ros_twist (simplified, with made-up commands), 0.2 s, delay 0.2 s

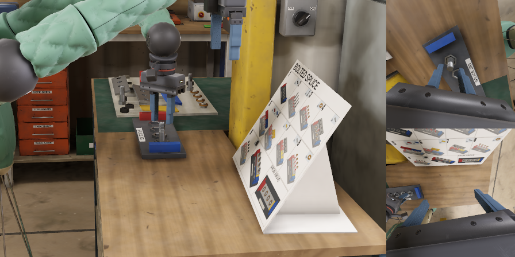R 605 -712 332, 0 0 -100, 0 -100 0, 110. L 550 -396 89, 0 0 -100, -69 73 0, 36. Camera 164 -1978 581, 27 91 -30, 96 -28 3

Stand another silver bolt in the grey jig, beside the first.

right_twist: {linear: {x: 0.002, y: 0.001, z: -0.001}, angular: {x: 0.00, y: 0.00, z: 0.00}}
right_gripper: {position: 0.110}
left_twist: {linear: {x: -0.008, y: 0.216, z: 0.025}, angular: {x: 0.00, y: -0.01, z: 0.10}}
left_gripper: {position: 0.036}
